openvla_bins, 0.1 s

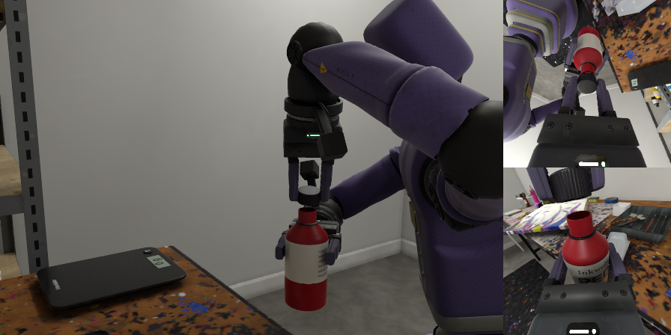R 72 115 594, -29 18 -94, -96 -5 28, 56. L 75 31 579, 1 93 38, -100 -1 4, 29. Camera 338, 0 -98 -18

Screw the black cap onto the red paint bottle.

128 128 128 128 128 128 173 128 131 128 128 128 128 71
